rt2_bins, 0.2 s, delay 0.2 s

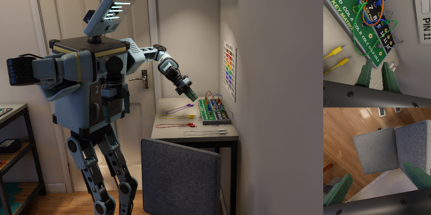R 377 -264 247, 0 0 -100, 1 100 0, 110. L 401 394 130, 70 7 -71, 69 -32 65, 22. Base. Camera 1125 -1091 637, -51 80 -32, 85 52 -6

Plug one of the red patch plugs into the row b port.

0 128 128 128 128 128 128 0 126 98 118 167 138 91 205 128 128 128
